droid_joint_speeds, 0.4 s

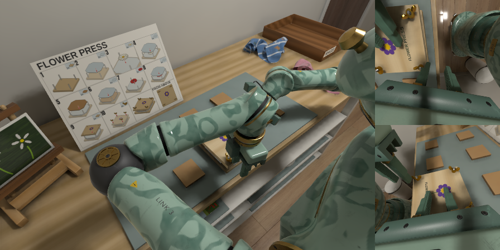R joints 71 54 -64 124 -100 58 -46, 451 -66 64, 4 80 -60, 100 -5 0, 30. L joints 104 14 -85 124 -128 117 -39, 358 9 72, 0 0 -100, -94 33 0, 36. Torso joints 185. Base. Camera 173 319 595, 55 -41 -73, -63 -78 -3

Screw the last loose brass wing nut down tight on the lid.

[0.00, 0.01, 0.00, 0.00, 0.01, 0.00, -0.01, 0.72, 0.04, 0.20, -0.03, -0.03, 0.04, -0.06, -0.20, 0.67, 0.000, 0.000, 0.000, 0.000]
